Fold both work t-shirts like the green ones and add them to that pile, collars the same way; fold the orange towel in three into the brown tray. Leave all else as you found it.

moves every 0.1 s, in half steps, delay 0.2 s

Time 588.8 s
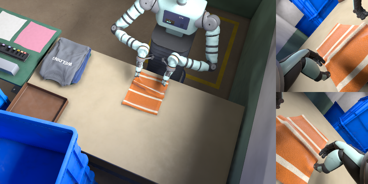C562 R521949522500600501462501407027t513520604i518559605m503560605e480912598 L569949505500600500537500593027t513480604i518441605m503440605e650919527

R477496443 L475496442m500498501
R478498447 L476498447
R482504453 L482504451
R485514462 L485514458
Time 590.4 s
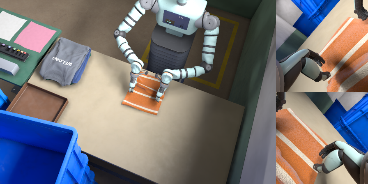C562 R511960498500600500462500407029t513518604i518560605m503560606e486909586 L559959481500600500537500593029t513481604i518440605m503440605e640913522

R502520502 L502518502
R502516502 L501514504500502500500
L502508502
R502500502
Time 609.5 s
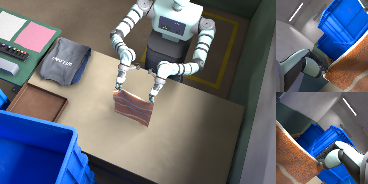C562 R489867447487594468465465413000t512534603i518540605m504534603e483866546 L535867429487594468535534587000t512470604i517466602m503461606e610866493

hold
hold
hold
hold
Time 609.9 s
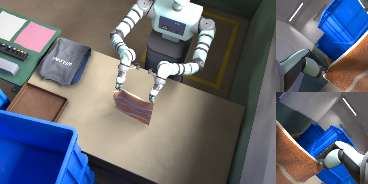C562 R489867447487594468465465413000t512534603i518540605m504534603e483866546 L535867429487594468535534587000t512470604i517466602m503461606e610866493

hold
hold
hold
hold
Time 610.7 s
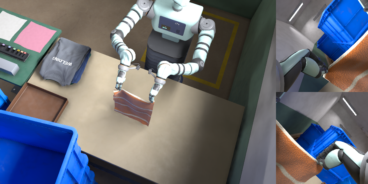C562 R489867447487594468465465413000t512534603i518540605m504534603e483866546 L535867429487594468535534587000t512470604i517466602m503461606e610866493

hold
hold
hold
hold
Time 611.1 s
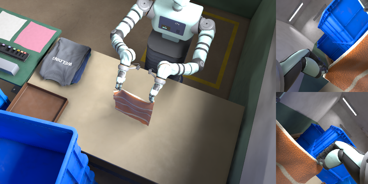C562 R489867447487594468465465413000t512534603i518540605m504534603e483866546 L535867429487594468535534587000t512470604i517466602m503461606e610866493

hold
hold
hold
hold
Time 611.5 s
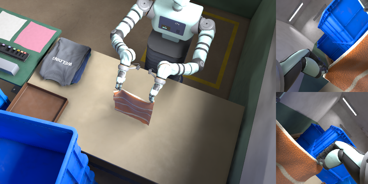C562 R489867447487594468465465413000t512534603i518540605m504534603e483866546 L535867429487594468535534587000t512470604i517466602m503461606e610866493

hold
hold
hold
hold
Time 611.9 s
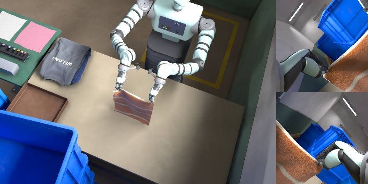C562 R489867447487594468465465413000t512534603i518540605m504534603e483866546 L535867429487594468535534587000t512470604i517466602m503461606e610866493

hold
hold
hold
hold
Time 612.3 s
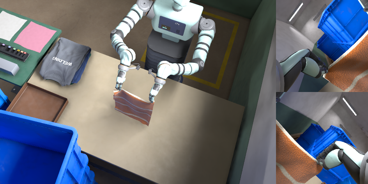C562 R489867447487594468465465413000t512534603i518540605m504534603e483866546 L535867429487594468535534587000t512470604i517466602m503461606e610866493

hold
hold
hold
hold
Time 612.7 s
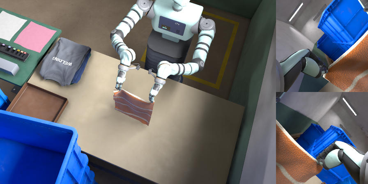C562 R489867447487594468465465413000t512534603i518540605m504534603e483866546 L535867429487594468535534587000t512470604i517466602m503461606e610866493

hold
hold
hold
R503502506 L505502507
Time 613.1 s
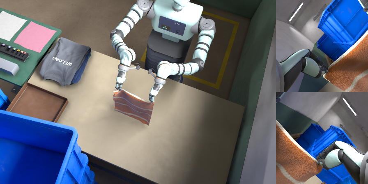C562 R489867447487594468465465413000t512534603i518540605m504534603e483866546 L535867429487594468535534587000t512470604i517466602m503461606e610866493

R507508511 L507508511
R508512513 L508514513
R508516515 L510516515
R510518517 L512518516
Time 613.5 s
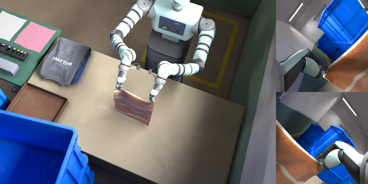C562 R490869449487594467465465413000t512534603i518540605m504534603e482868547 L536869430487594468535535587000t512470604i517466602m503461606e611869493

R511520522 L514520518
R513522524 L513522522
R513524528 L515524526
R514524532 L514524532
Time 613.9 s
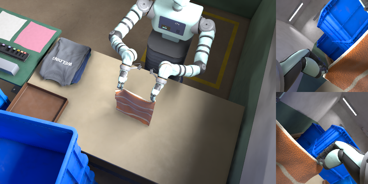C562 R492874452487594467465465413000t512534603i518540605m504534603e480872549 L538874433487594468534535587000t512470604i517466602m503461606e614873493

R516524534502500498500 L516524536
R517524538 L517524540
R519524545 L519524543
R520522549 L520524549
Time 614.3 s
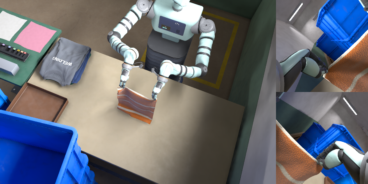C562 R495880459487594468465465413000t512534603i518540605m504534603e477878553 L541880440487594468534535587000t512470604i517466602m503461606e619880493

R522522553 L522524553
R522524553 L522524553e523530507
R522524551 L522526551
R520528549e489522523 L520530549
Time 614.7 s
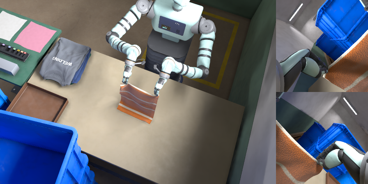C562 R499886469487594468465465413000t512534603i518540605m504534603e474885558 L546886450487594468534535587000t512470604i517466602m503461606e624888495

R520530547500500500500 L520532547
R519534545 L519534545500502500500
R519536543500500502500 L517536544498502500500
R519538543 L517538542
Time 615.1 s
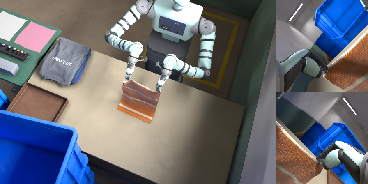C562 R503893480487594467465465413000t512534603i518540605m504534603e471891564 L550893461486594468535535587000t512470604i517466602m503461606e628896497

R517540542498500500500 L517540542
R517540540498502500500 L517542540498498500500
R517542540 L517542538
R515542538500500502500 L517542538500500500500e526526519
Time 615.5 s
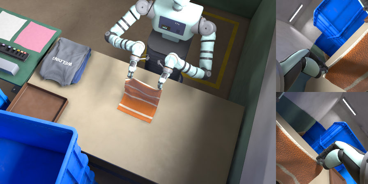C562 R507902489487593466465463414000t512534603i518540605m504534603e470898570 L553903470486593466535536586000t512470604i517466602m503461606e633904502

R515542538 L517542538498500500500e528522520
R515542538498500502500 L515544538498500502500e528524522
R515544538496500501500 L515544538498500502500
R517544538496500501500e498524534 L515544538496500501500
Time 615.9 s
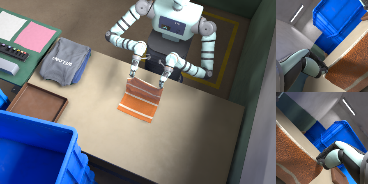C562 R510912497486593465465462414000t512534603i518540605m504534603e471905577 L557912478486592465534538586000t512470604i517466602m503461606e638911507

R516544536496500501500e500520532 L516544536496500501500
R514546536496500501500e502522534 L516544536496500501500
R516546536496500501500e502520534 L516544536496500501500
R516546534496500501500e504518533 L514546536496500501500
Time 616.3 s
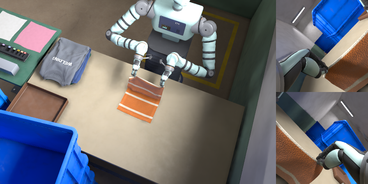C562 R513923505485591462466459416000t512534603i518540605m504534603e471911585 L560923486485591462534541585000t512469604i517466602m503461606e644917512

R516544534496500501500e504516533 L514546534496500501500
R514546536496500503500e504516533 L516546534496500501500
R514546536496500503500e504516533 L516546534496500501500
R516546534496500501500e506516531 L514546534496500503500
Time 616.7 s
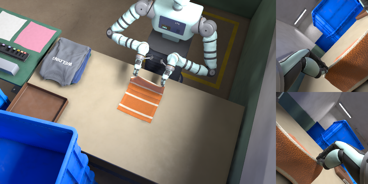C562 R516933513483590459466455417000t512534603i518540605m504534603e471915593 L563934494483589458533545583000t512469604i517466602m503460606e650920517

R516546534494500501500e507514529 L514546534494500503500
R514544534494500503500 L514544534494500501500
R514542532494500503500 L514542534494500501500
R512538530494500501500 L512538532494500503500
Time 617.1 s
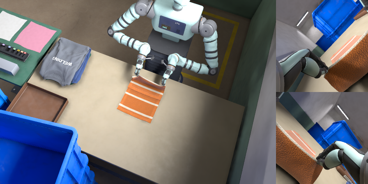C562 R519944520481587455467451419000t512534603i518540605m504534603e473918600 L566944501482587454532549581000t512469604i517466602m503460606e654923522

R513536528494500501500 L513534528496500503500e510506513
R511534528496500503500 L511532524496500501500
R509530523496500501500 L509530521496500501500
R507526521496500501500 L507526521496500501500
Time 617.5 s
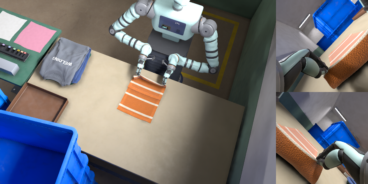C562 R522953526480585451468447422000t512534603i518540605m504534603e475921606 L569953507480585451531553579000t512469604i517466602m503460606e657926527

R508522519e505504507 L507524521496500501500
R508520517498500502500e503504504 L508520517
R506516515496500501500 L508518513498500502500
R506514513 L506514513
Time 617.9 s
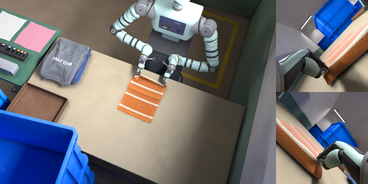C562 R523959530479583448469444423000t512534603i518540605m504534603e477923609 L570959511479583448531556577000t512469604i517466602m503460606e658928531

R505510511498500500500 L505510511498500500500
R503504506 L503504506
hold
hold
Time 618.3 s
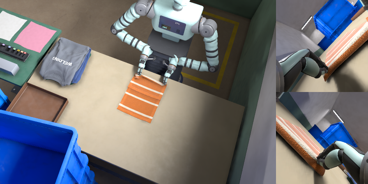C562 R524962533478582447469443424000t511534603i518540605m504534603e478924611 L571963514479582447531557576000t512469604i517466602m503460606e659929533

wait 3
L498498498
hold
hold
Lt505473487
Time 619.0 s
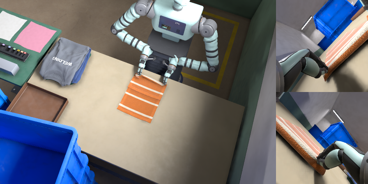C562 R524962533479582447469443424000t511534603i518540605m504534603e478924611 L571963513479582447531557576000t511469604i517466602m503460606e658929533

hold
Rt504524489 Lt504474488i498513492
Rt503515494i498490495m500502500 L502496502t504483493i499504497m501503496
Rt502496500i500508500m499516502 Lt503505501i502486503m499486501
R501496504t501481502i499522501m499524503 L501496504t502520502i501472503m500479500
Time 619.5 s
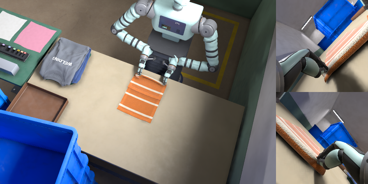C562 R524962533479582447469443424000t511534603i518540605m504534603e478924611 L571963513479582447531557576000t510465603i517466602m503463605e658929533

Rt500476503i498524502m499523502 L503494506t502522503i500474503m499480501
R501494504t500482501m501513500 L503494506i499483501m501488500
R501494506t500491500i499508500m501509500 L503494506t500508500i498492500m501491500
R503494506t500497500m501505500 L503494506i498497499
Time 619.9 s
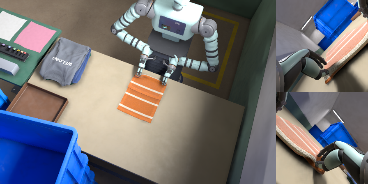C562 R524962533479582447469443424020t513523605i519556606m502555606e478924611 L571962514479582447531557576021t512478604i520444606m503445605e659929533

L503494506
R501494504 L503494506500502502500
R501494504 L503494504
R503494504 L503494504
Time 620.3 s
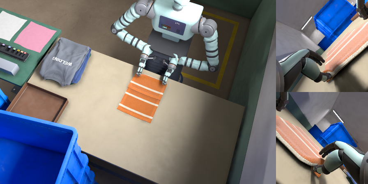C562 R525962534479582447469443424037t512514605i518564606m503564605e478925612 L572962515479582447531557576036t512485604i518436605m504436605e659929534

R503496504
R501496504 L501496504
R501496504 L501496504e497498496
hold
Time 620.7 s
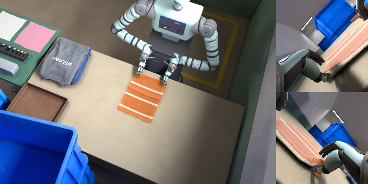C562 R525961535479582447469443424037t512514605i518564606m503564605e478925612 L572961516478582447531558576037t512486604i517436605m504436605e660929534

hold
hold
hold
R503488508502500500500 L503488508502500498500
R506480513506500499500 L506480515506500497500
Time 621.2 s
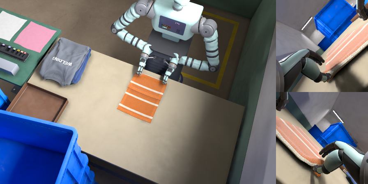C562 R525961535479582447469443424037t512514605i518564606m503564605e478925613 L572961516478582447531558576037t512486604i517436605m504436605e660929533

R506472515510500497500 L506472515509500495500
R506464513513500496500e494494501 L506466513511498493500
R503460506513500494500e493494495 L503462506513500494500
R498460498515500494500 L498460498515500494500
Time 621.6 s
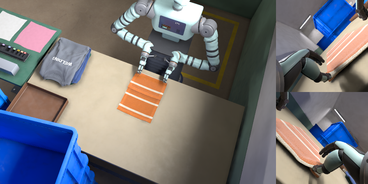C562 R526958537480585451468447422037t512514605i518564606m503564605e478924614 L573958518480585451532553578037t512486604i517436605m504436605e661929535

R495460489517500494500 L495460489517498494500
R494462483517500494500 L494460483517500494500e482502496
R494468483513500494500 L492466483513500494500e483500490
R496474485509500495500 L494476485509500495500e483502494
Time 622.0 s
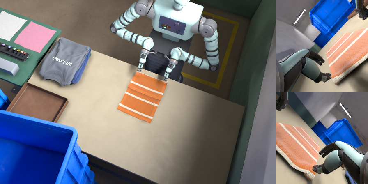C562 R526950537484591461466458416037t512514605i518564606m503564605e477924613 L573950518484591461534542584037t512486604i517436605m504436605e660930536

R497484492504500499500 L497486492504500499500
hold
hold
hold
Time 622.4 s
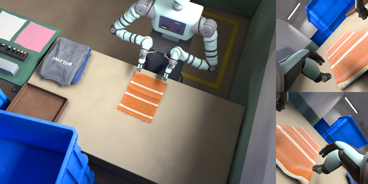C562 R525945534487594468465466413037t512514605i518564606m503564605e477924610 L572945515488594468536534587037t512486604i517436605m504436605e657930534

hold
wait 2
R500498500
L502496502
hold
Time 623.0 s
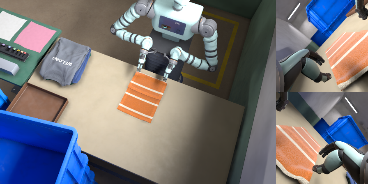C562 R525945534487594468465465413037t512514605i518564606m503564605e477924610 L572945515487594468535534587037t512486604i517436605m504436605e657930534

hold
R497496492502500500500t500504500i500496500m500497500 L495496491502500500500t500497500i500502500m500503500
R491496479504500499500t501506499i500496499m500498499 L491496479502500498500t500496500m500501500
R486498468504500499500t501512498i500492498m500496499 L486498468504500499500t501487498i500508499m500504499
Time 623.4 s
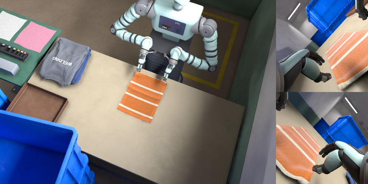C562 R525945534487594468465465413037t512514605i518564606m503564605e477924610 L572945515487594468535534587037t512486604i517436605m504436605e657930534

R481496459504500499500t500503500i500498500m500499500e486486468 L483498458506500499500t500499500i500501500m500501500e484488470
R476496449506500497500t500506499i500496500m500498500e483480460 L478496449506500497500t501491498i500506499m500504499e481482461
R473496442509500495500t499496501i500503501m500500501e485478456 L475496441506500497500t500504501i500499501m500501501e477480461
R470496436508500497500e486476454 L472496434508500497500e475478459
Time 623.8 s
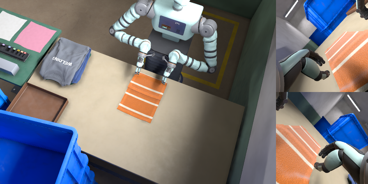C562 R521945525488595472465469412025t513522604i518558605m503561605e476922604 L568945507489595472536530588026t513479604i517441605m504439605e654929530

R468496434508500497500i500503500e488474452 L470496432508500497500e471474456
R468494432509500495500t500498500e490472452 L468496430508500497500e471472456
R468494432509500495500e492472451 L468496430508500497500e469470458
R468496432508500497500e494472451 L470496430508500497500e469468460
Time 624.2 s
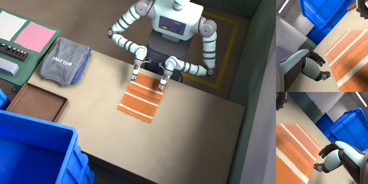C562 R514945511491597479464477410029t512519605i518560605m503561606e473917594 L561945492492597478536523590028t513481604i517440606m504440606e648924521

R468496432508500497500e498472451 L470496430508500497500e466468462
R466498431508500497500e502472452 L469498428510500497500e462466465
R466502429509500495500e506474450 L467502427510500497500e460464467
R466506429509500495500e512474449 L467506427508500497500
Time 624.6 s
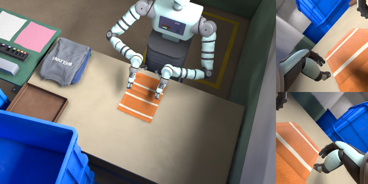C562 R507945495494599486463485408029t512519604i518560605m503561606e472911583 L554945476495599486537515592029t513481605i517440606m504440606e640917512

R466512429508500497500e517476448 L467510425508502497500
R468516432508500497500 L471516428508502497500
R471518438511500495500 L472520432508500497500
R476520447508500497500 L475520442508500497500
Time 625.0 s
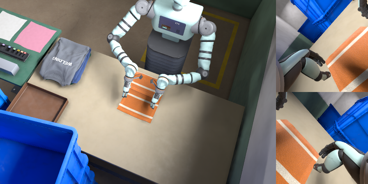C562 R499948479497600494462493408029t512519604i518560605m503561606e474905572 L547948459498600494537507592029t513481605i517440606m504440606e630909505

R481524455506500499500 L480522453506500497500
R488528468 L486528464
R493532479 L491532475500500500500
R494530485 L494530483
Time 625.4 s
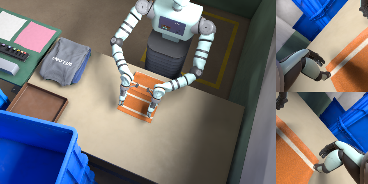C562 R494953467500600500462500407029t512519604i518560605m503561606e481901561 L541953446500600500537500593029t513481605i517440606m504440606e618902503

R495522491 L497522490
R500510498 L500512496
R502502500500500500500
R502498502
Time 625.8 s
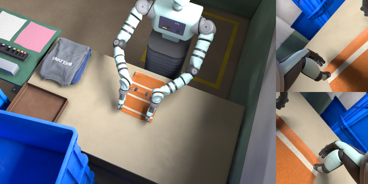C562 R492960464500600500462500407029t512519604i518560605m503561606e486902557 L540960442500600500537500593029t513481605i517440606m504440606e611901504

hold
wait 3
L503496504
hold
hold
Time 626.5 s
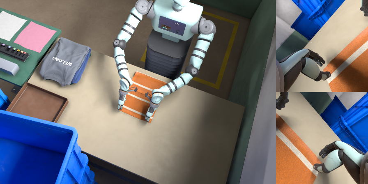C562 R492960464500600500462500407029t512519604i518560605m503561606e486902557 L540960442500600500537500593029t513481605i517440606m504440606e610901504

hold
R500502502 L502504502
R500510500 L500510502
R500514500 L500514502
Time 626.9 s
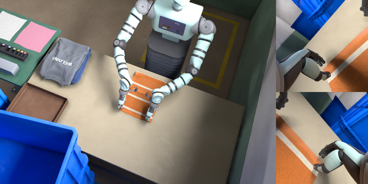C562 R492960464500600500462500407029t512519604i518560605m503561606e486902557 L540960442500600500537500593029t513481605i517440606m504440606e611901504

R500516500 L502516500
R500514500498498500500 L502516502
R500510500 L500512502
R502504502 L502504502
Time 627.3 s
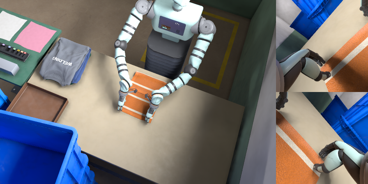C562 R492964463500600500462500407029t512519604i518560605m503561606e488903556 L540964442500600500537500593029t513481605i517440606m504440606e608901506

hold
hold
hold
hold
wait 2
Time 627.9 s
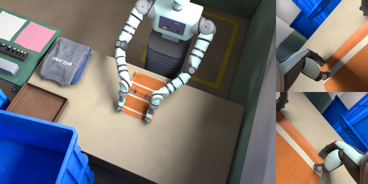C562 R492966463500600500463500407029t512519604i518560605m503561606e489903556 L540966442500600500537500593029t513481605i517440606m504440606e607901506

hold
R504496502 L502498502
R504500502 L502500502
R502502502 L501502504
R501502504 L503504504
R501502504 L504504502m500500499
R500504502m500499499 L502506502
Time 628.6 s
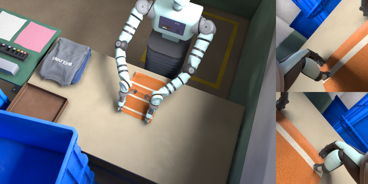C562 R492966463500600500463500407029t512519604i518560605m503561606e489903556 L540967442500600500537500593029t513481605i517440606m504440606e606901507

hold
Rt500499500 Li501499500
hold
hold
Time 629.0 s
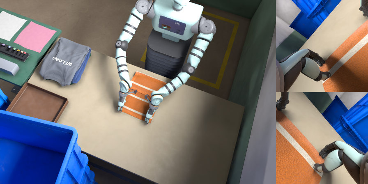C562 R492967463500600499463499407029t512519604i518560605m503560605e490903556 L540967442500600500537500593029t513481604i517440606m504440605e605901507

Rt500504500i500496500m500496500 Lt500495500i500505500m500504501
hold
R500504502i500496500 Li500505500
Rt500504500i500496500m500496501 L504504502t500495500i500505500m500505500
R500502502t500504500i500496500 Lt500495500i500505500m500505500
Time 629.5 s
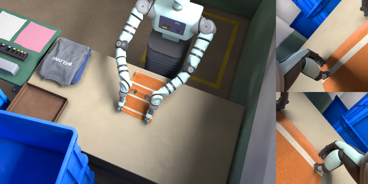C562 R492967463500600499463500407024t512521604i518557605m504557605e490903556 L539967442500600500537500593023t512479605i518444605m504443605e605901507

Rt500504500i500496500m500496500 Lt500495500i500506500m500505500
Rt500505500i500495500m500495500 Lt500494500i500506500m500505500
R500504502i500495500m500495500 Lt501493500i500506500m500505500
Rt500506500i500495500m500495500 Lt501493499i500506499m500505500
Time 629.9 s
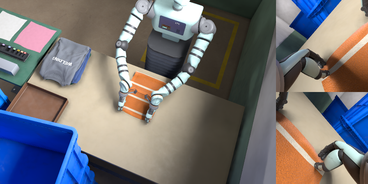C562 R492967463500600499463500407018t512523605i518553605m504553605e490903556 L539967442500600500537500593015t512476605i518449606m504448605e605901507

Rt500502500i500494500m500494500 Lt501492499i500507499m500505500
R500504502i500494500m500494500 Lt500492499i500506499m500505500
Ri500493499m500494499 Lm500505500
Ri500492499m500493499 Lt500499499i500505499m500505500
